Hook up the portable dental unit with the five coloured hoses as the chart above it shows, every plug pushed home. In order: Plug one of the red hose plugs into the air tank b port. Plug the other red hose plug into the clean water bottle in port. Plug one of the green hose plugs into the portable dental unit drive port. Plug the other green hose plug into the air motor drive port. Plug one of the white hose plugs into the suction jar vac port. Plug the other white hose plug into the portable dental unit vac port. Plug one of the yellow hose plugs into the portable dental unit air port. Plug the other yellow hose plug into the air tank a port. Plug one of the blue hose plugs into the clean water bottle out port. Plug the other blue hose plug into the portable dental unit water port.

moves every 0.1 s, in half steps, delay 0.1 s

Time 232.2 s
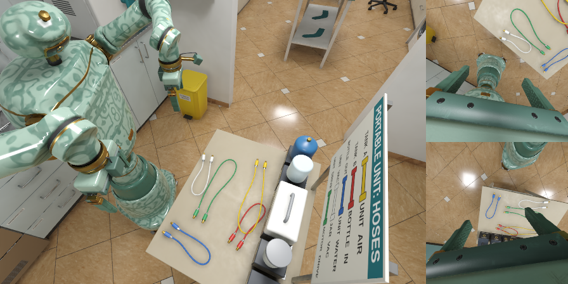C554 R437621305501600499501501600110e370568275 L464628393500600499499499400110e442577463

hold
B501501500
B504503500
B508507500
R502500502 L502500502 B512511500
B516514500
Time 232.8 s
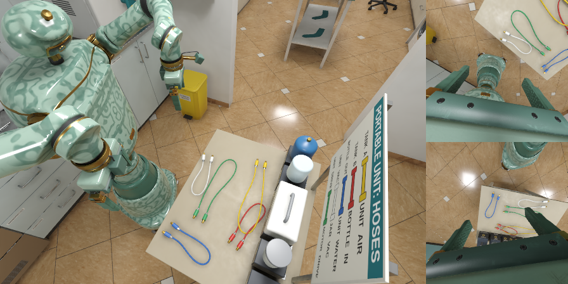C554 R440621307501600500501500600110e373568278 L467628396500600500499500400110e445577465

B519517500
B522520500
B525523500
B528524500
B529526500
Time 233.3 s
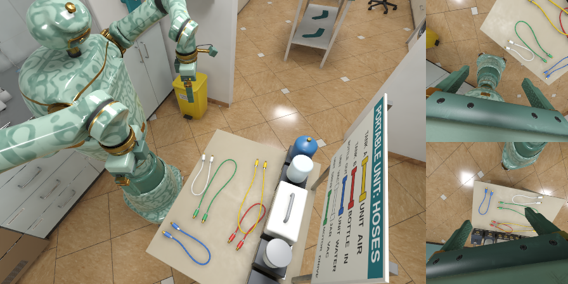C554 R452621318501600499501501600110e385568288 L479628406500600499499499400110e457577476

B530527500
B531527500
B531527500
B530526500
B528525500
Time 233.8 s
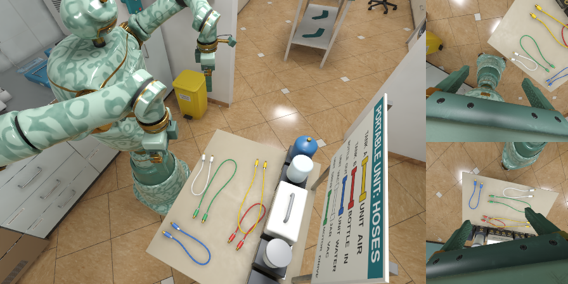C554 R466621330501600499501501600110e398568299 L494628419500600499499499400110e470577487

B527524500
B524522500
B521519500
B518516500
B515513500
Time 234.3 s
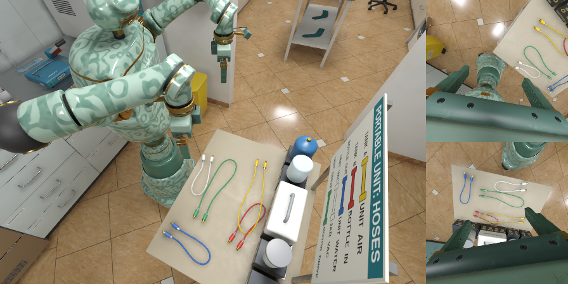C554 R480621342501600499501501600110e414568313 L508628431500600499499499400110e486577500

B511510500
B507506500
hold
hold
hold
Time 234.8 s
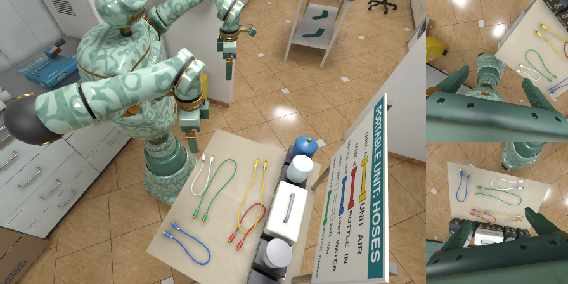C554 R483621345501600499501501600110e417568315 L511628433500600499499499400110e489577503

R500506500e496490512 L500506500
R502520502e491486528 L502522502e496506498
R502536502e496514518 L502538502e496514498
R500548500e506554492 L500548502e498524500
R500552498e513580472 L500552498e502532502
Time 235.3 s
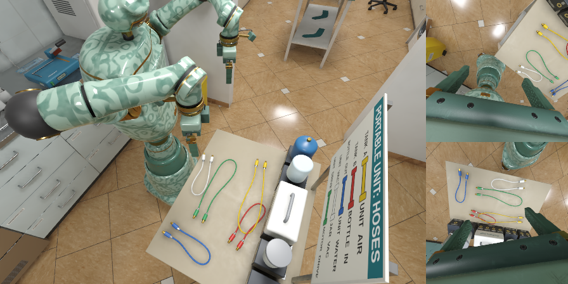C554 R484628345501600499501501600110e416571317 L511635434500600499499499400110e489580503

R502548496e517590464 L500546498e502532500
R500536498e509572480 L498534500e500526500
R496518502e496530504 L496514502e496514500
Re490498512
hold
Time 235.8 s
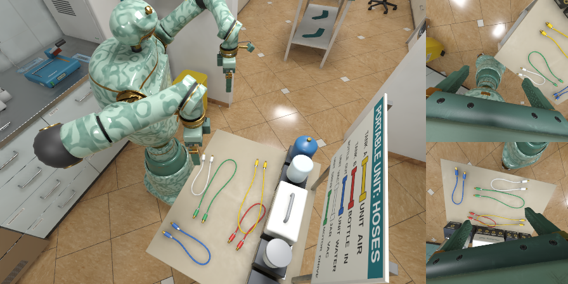C554 R484636345501600499501501600110e417584314 L511642433500600499499499400110e488585503

hold
R500502498500500500500
hold
R502500496
R506502482500498496500
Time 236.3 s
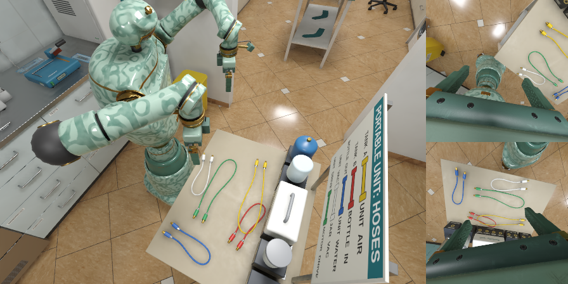C554 R484636345501600499501501600110e417584314 L511642433500600499499499400110e488585503

R517508458500494494500
R526516431498488490500
R534530407496484490500
R537546389494482490500
R539568379490478494500
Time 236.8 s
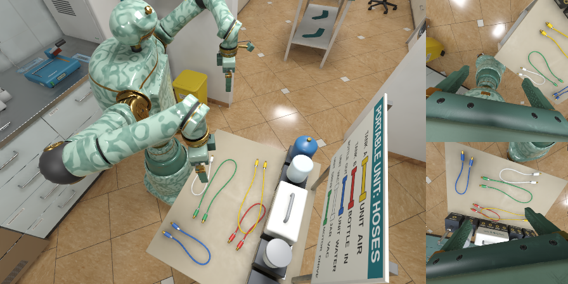C554 R491642325509600498491503600110e417599306 L511642433500600499499499400110e488585503

R539590377486472500500e527614461
R541612385482466506500e541622469
R543630401480462515500e558622480
R546638423477456521500e570620494
R551636445473450527500e580612508
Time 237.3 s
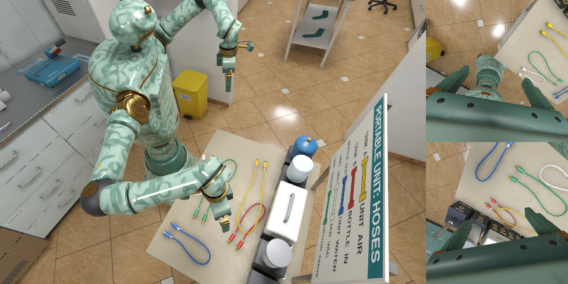C554 R501672298502599487460512591110e429629300 L511642433500600499499499400110e489585503

R555622467471446531500e591600522
R558600486469446531500e587580530
R556580501469446531500e583566536
R554556509471450529500e575550538
R548536513475458525500e565536536
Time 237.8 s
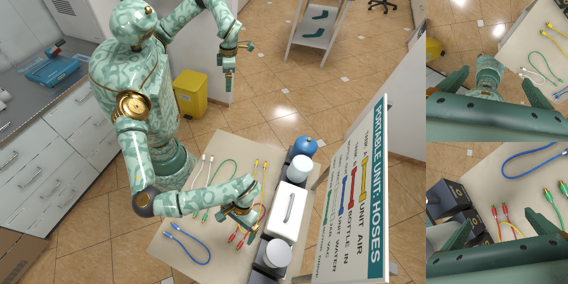C554 R516697294487591461420513558110e451649307 L511642433500600500499500400110e488585503

R538520513478468519500e551526531 L498498500
R526510511484480512500e533516521
R514504506492490504500
hold
hold
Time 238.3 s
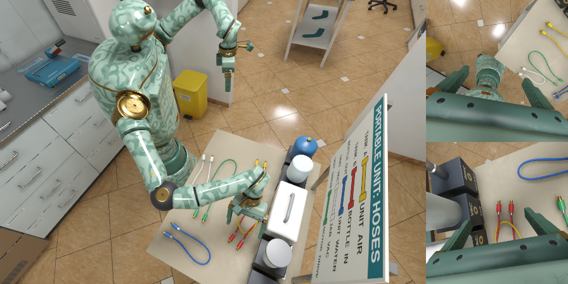C554 R521699296485584449411511543109e458653312 L510642433500600499499499400110e488585503

R506500504500498500500
hold
R506500504500498500460
R506500502502498500460
R502500500500498502460
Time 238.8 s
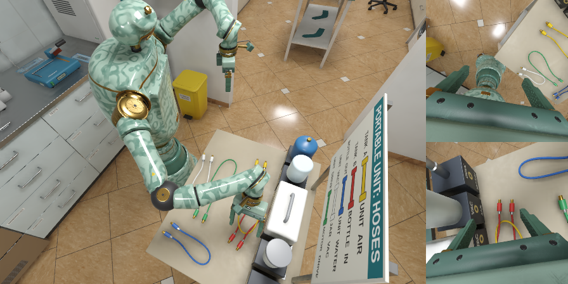C554 R522700297486584448410511543068e459653312 L511642433500600499499499400110e488585503

R498498500500500500460
R496498500500500500500
R498498500
hold
hold
R498504498
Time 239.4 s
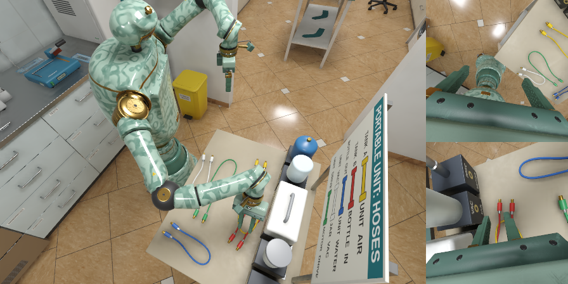C554 R522700296485584448410510542028e459653312 L511642433500600499499499400110e488585503

R498516494
R496534490500500502500
R494552484502498506500
R493562480502498506500
R491568476502498506500
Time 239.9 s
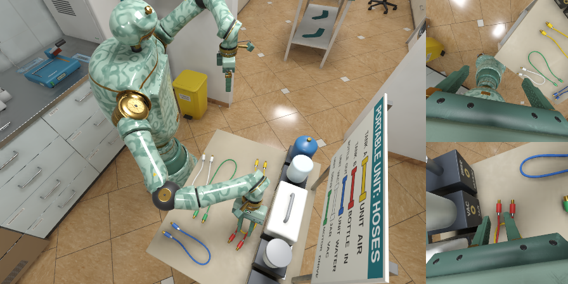C554 R521708294483584449410507542028e458657313 L511642433500600499499499400110e488585503

R491562476
R491550478
R494536482
R494522488500500500500
R496510494
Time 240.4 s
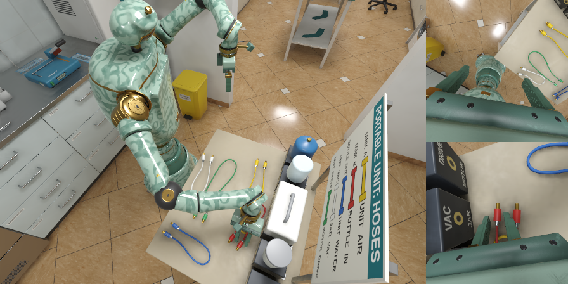C554 R519721288481584450409505542028e458661315 L511642433500600499499499400110e488585503

R498504498
hold
R498500500500500500472
hold
hold
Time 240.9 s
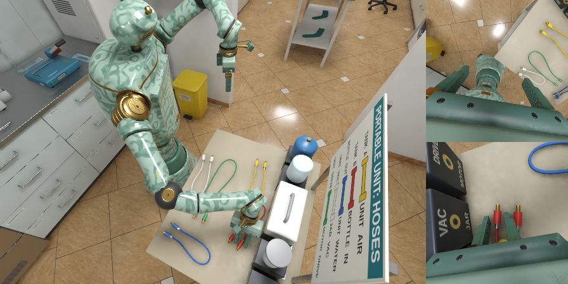C554 R519722288481584450409504542017e458661315 L511642433500600499499499400110e488585503

hold
hold
hold
hold
R500484500 L498500502
R500464502 L496500504
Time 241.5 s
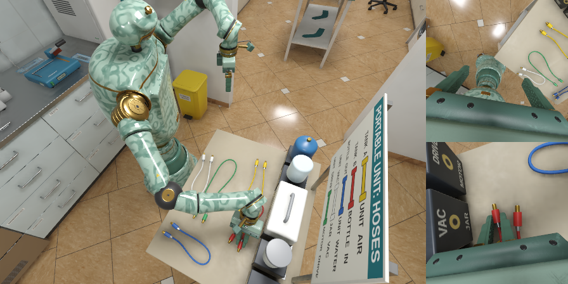C554 R519722288481584450409504542015e458661315 L511642433500600499499499400110e488585503

R502438504500496500500 L492498510
R500422508500488500500 L488498514
R498430508500476502500 L486498516
R496452508500466502500 L484500518
R496478508500462502500 L481500523
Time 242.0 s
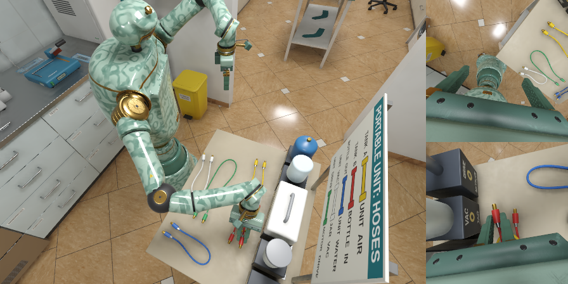C554 R519707289487584448405504530015e455655311 L508642436500600499499499400110e488585506

R498494512500460502500 L479498525
R505500524500460502500 L477498527
R511502540502460502500 L477498531
R518502560502460502500 L475500533
R526502577500460502500 L473500535
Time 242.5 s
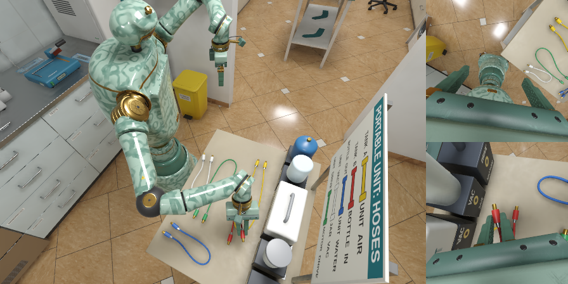C554 R520706295505584446400502495015e448652307 L503642443500600499499499400110e485583513

R535502595500462500500 L471498535
R541500607500462500500 L471498535
R541500613500462500500 L471498535
R541502613500464502500 L471500537
R543502613500464500500 L471500537
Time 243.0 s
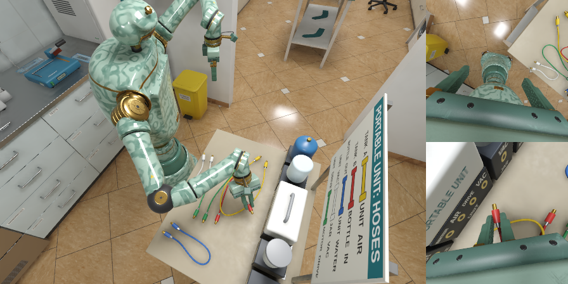C554 R531706324523584452409501458015e456659313 L495642453500600499499499400110e480582525

R543500613500462500500 L471500537
R541500613500462500500 L473500535
R541500613500462500500 L473498535
R543502613500464500500 L475498533
R543500613500464500500 L475500531
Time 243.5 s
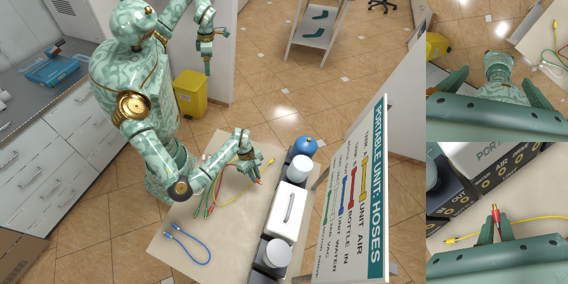C554 R541707351536584460426500433015e466665323 L489642462500600499499499400110e476582532

R543500613500462500500 L477500529
R543502611502462500500 L479498527
R547506603502464498500 L481498523
R550512589500468498500 L483500520
R551520547500480498500 L484500516
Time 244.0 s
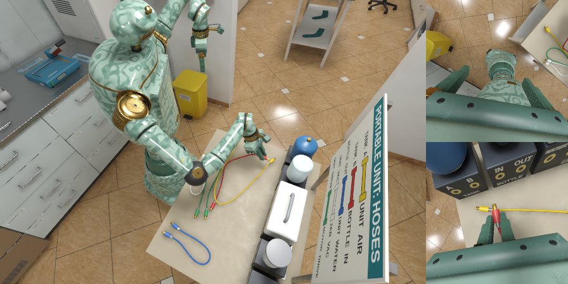C554 R555708381547585475454499411015e480669342 L483642469500600499499499400110e471583541

R550524507 L488500514
R540518485502498498500 L490498508
R526506485 L494498504
R512500492 L496500502
L498500502
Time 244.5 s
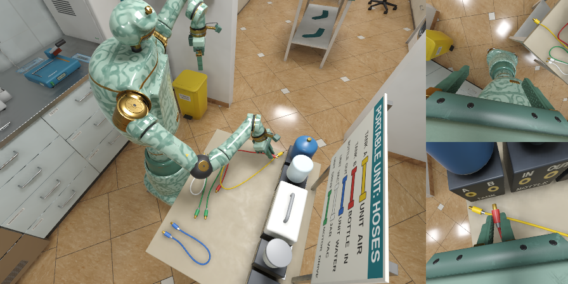C554 R563712381549584477458500409015e483669345 L481642471500600500499500400110e469583543

hold
hold
hold
hold
hold
R506500496
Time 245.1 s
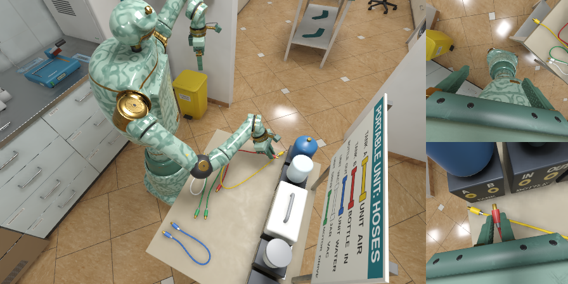C554 R564712381549584477457500410015e483668345 L481642471500600500499500400110e469583543

R512500492
R514500492
R514498492500502500500
R512498494
R512498494
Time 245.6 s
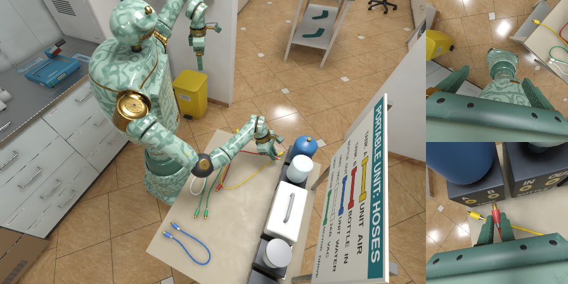C554 R567712379548584477456500410015e484668346 L481642471500600500499500400110e469583543

R512500494
R512500494
R514498494
R514498492
R516498492
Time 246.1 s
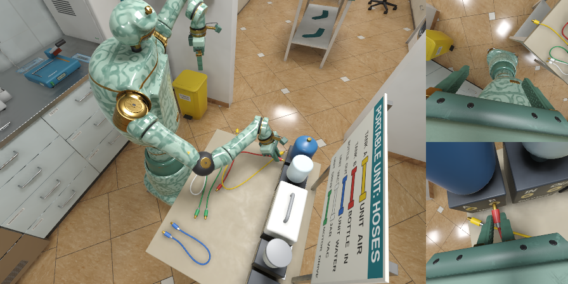C554 R570712378548585477457500410015e485667348 L481642471500600500499500400110e469583543

R522498489
R530498485
R536498481
hold
hold
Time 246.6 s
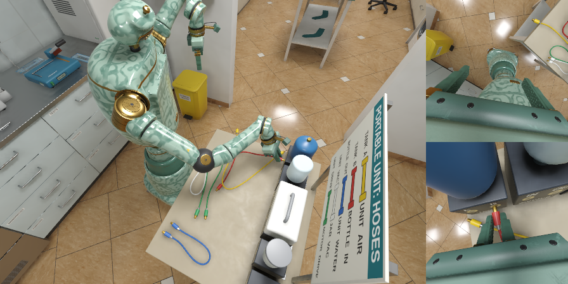C554 R572712377546586477457499410015e486665350 L480642472500600500499500400110e469583543

R512502492
R506502494
R504502496
hold
hold
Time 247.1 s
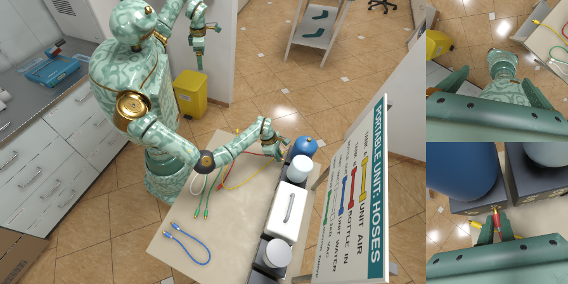C554 R572712377548585477457500410015e486666349 L481642471500600500499500400110e469583543

R496500500502500504500
R488500502504500508500
R482500506
R482498506
R486498506
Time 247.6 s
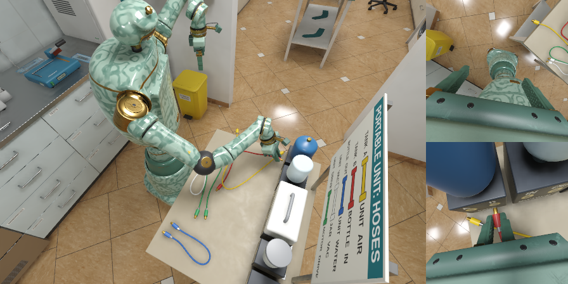C554 R569712378545587479457500410015e485666348 L481642471500600500499500400110e469583543

R492498504
R496500502
hold
hold
R498498500
hold
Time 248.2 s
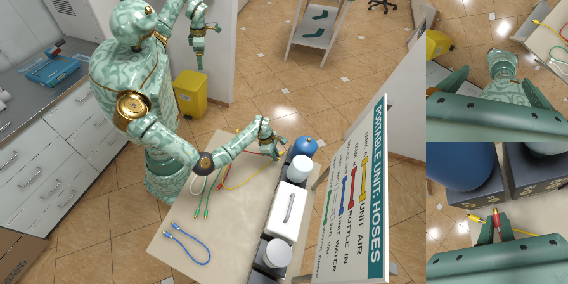C554 R568712378545587478457500410015e485666347 L481642471500600500499500400110e469583543

hold
hold
R504500498500498500500
R510500496
R514498494
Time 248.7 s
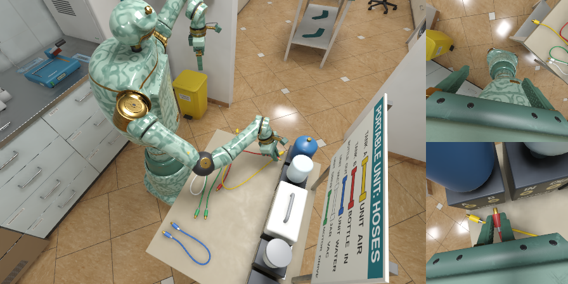C554 R569712378545587479457500409015e485666347 L481642471500600500499500400110e469583543

R514498494
R514498494
R516498492
R518498492
R522498487
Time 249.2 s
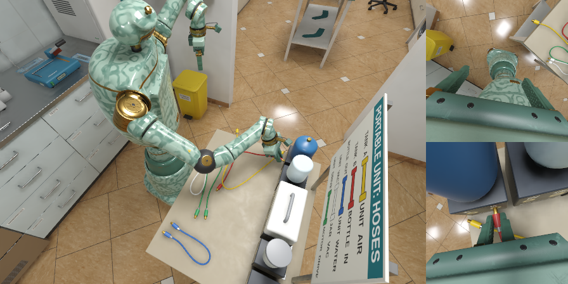C554 R572712377544588479458500409015e487665349 L480642471500600500499500400110e469583543

R528498485
R534498481
R536498481
R532498483
R512502492
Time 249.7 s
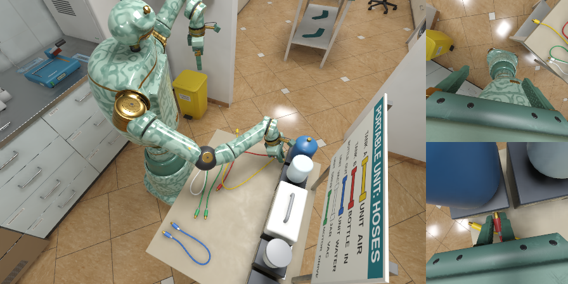C554 R574712376543588480458500409015e488664351 L481642472500600500499500400110e469583543

R498502496
R496502498
hold
hold
hold
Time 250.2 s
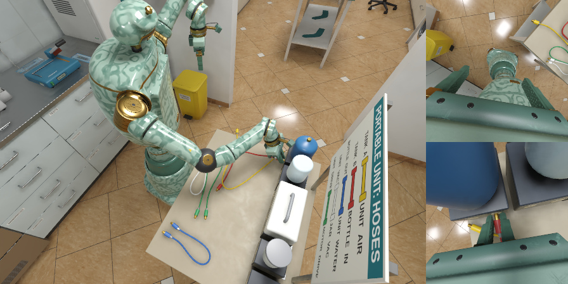C554 R574712375545587479457500409015e487664350 L481642471500600500499500400110e469583543

hold
hold
R500498500500500500510
hold
hold
R498500500
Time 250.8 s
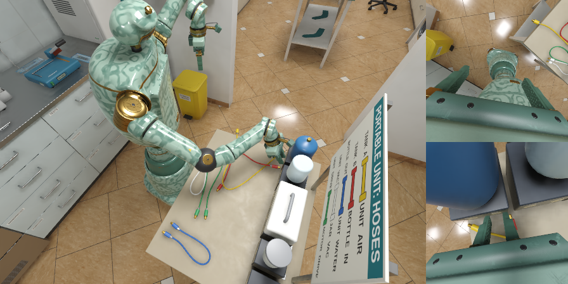C554 R574712375545587479457500409025e487664350 L481642471500600500499500400110e469583543

R496500502
R492500502
R492498502
hold
hold
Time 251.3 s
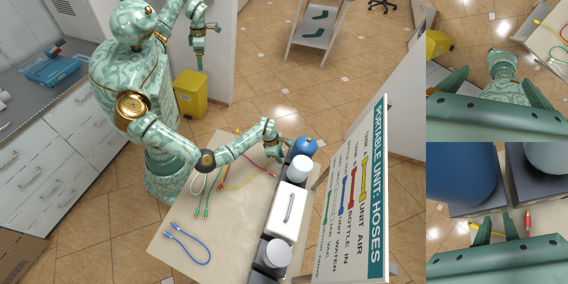C554 R573712376545587479457500410025e487665349 L481642471500600500499500400110e469583543

hold
R498500502500500500475
hold
hold
hold
R502498498
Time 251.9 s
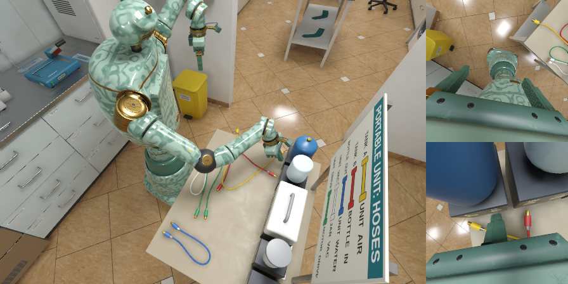C554 R573712376545587479457500410000e487665349 L481642471500600500499500400110e469583543

R506498496
R512498494
R516498494
R514498494
hold
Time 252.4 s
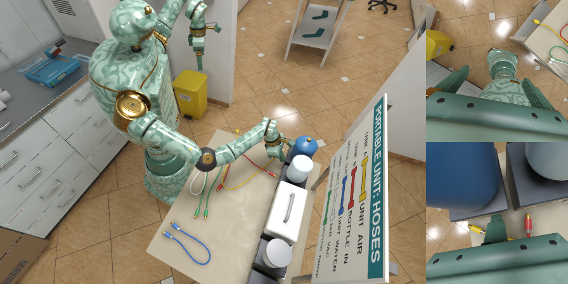C554 R575712375544587479457500410000e488664350 L481642471500600500499500400110e469583543

R504498498
R494498502
R488498506
hold
R494498502
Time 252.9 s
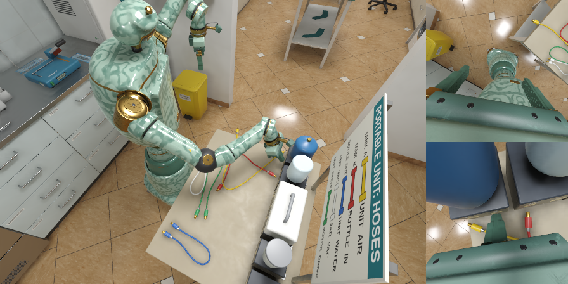C554 R573712376545587479457500410000e487665350 L481642471500600500499500400110e469583543

R498500500
hold
R486500498500502500529
R466500495498508498500
R444504487496518494500
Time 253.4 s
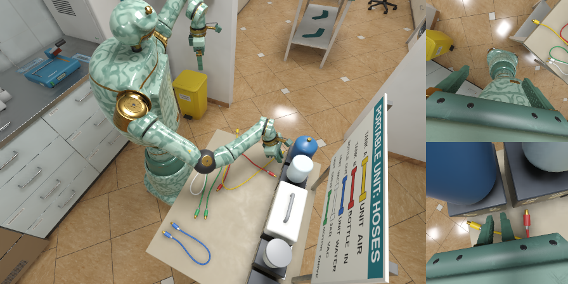C554 R571712376545587478456500410028e486665349 L481642471500600500499500400110e469583543

R427508476494528488500
R431512464494526490500
R457512453496516494500
R485518454
R503526466
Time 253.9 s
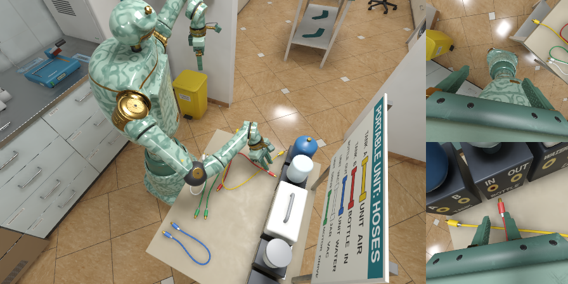C554 R558715368547582467442500419029e478670339 L481642471500600500499500400110e469583543

R513530480
R516528486
R514524490
R510518492
R504510496
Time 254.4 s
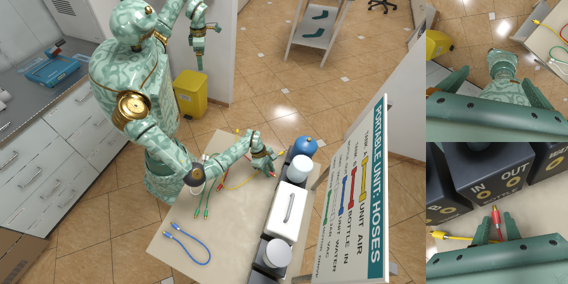C554 R561722363546582467441500419029e477671339 L481642471500600500499500400110e469583543

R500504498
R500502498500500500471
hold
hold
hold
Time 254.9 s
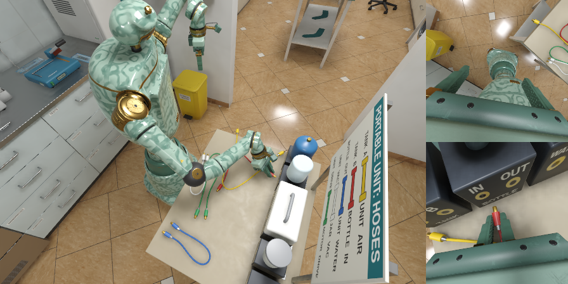C554 R561722362546582466441500419015e477671339 L481642471500600500499500400110e469583543

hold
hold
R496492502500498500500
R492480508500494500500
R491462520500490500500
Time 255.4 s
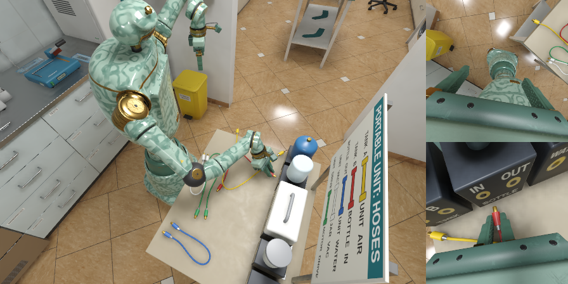C554 R561721363547582467443500418015e476671338 L481642471500600500499500400110e469583543

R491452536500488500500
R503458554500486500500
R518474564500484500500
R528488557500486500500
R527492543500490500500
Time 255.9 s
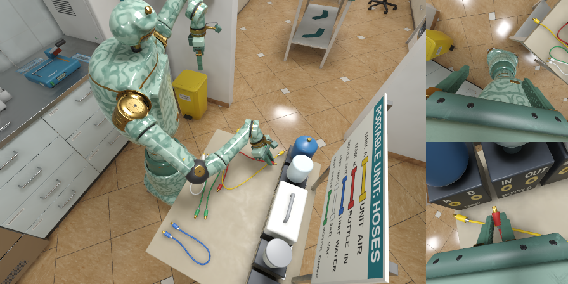C554 R563713376550582473454500411015e481669343 L481642471500600500499500400110e469583543

R521496523
R516498506
hold
hold
R500498498
